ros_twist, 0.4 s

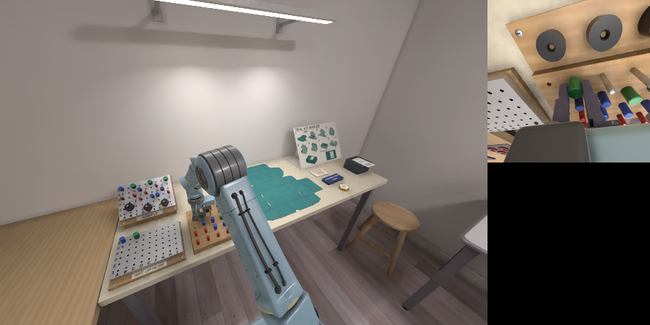R 590 112 25, 0 0 -100, 0 -100 0, 18. Camera 22 147 610, 79 -36 -50, -42 -91 0

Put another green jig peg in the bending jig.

twist: {linear: {x: 0.004, y: 0.120, z: 0.084}, angular: {x: 0.00, y: 0.00, z: 0.00}}
gripper: {position: 0.000}
